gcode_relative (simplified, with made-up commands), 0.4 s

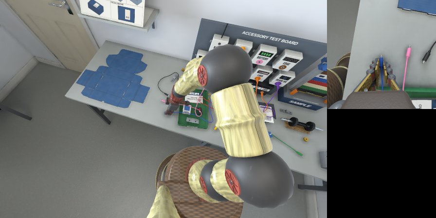R 437 183 23, 0 19 -98, 100 -3 -1, 11. Base. Camera 35 196 909, 43 2 -90, 5 -100 0

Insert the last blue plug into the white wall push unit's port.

G91 G1 X1.6 Y0.0 Z16.3 A0.0 B0.0 C0.0 S0.0
